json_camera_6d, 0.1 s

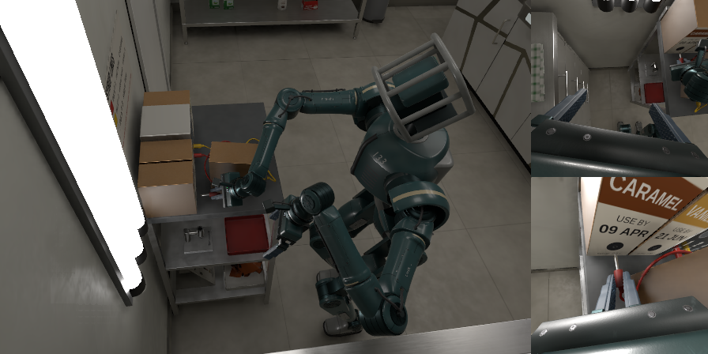R -173 58 1395, -65 16 74, -11 -99 13, 14. L 16 153 1068, -49 51 71, 14 -76 63, 110. Base. Camera 1178, 5 -63 -77
{"right": {"position": [-0.173, 0.058, 1.395], "rotation": [-0.750, -0.005, -0.662, -0.105, -0.986, 0.126], "gripper": 0.014}, "left": {"position": [0.016, 0.153, 1.068], "rotation": [-0.863, -0.406, -0.301, 0.137, -0.761, 0.634], "gripper": 0.110}, "base": [0.000, 0.000, 0.000]}

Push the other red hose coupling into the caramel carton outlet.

{"right": {"position": [-0.181, 0.057, 1.396], "rotation": [-0.746, -0.006, -0.665, -0.107, -0.986, 0.129], "gripper": 0.000}, "left": {"position": [0.016, 0.153, 1.068], "rotation": [-0.863, -0.404, -0.301, 0.135, -0.761, 0.634], "gripper": 0.110}, "base": [0.000, 0.000, 0.000]}
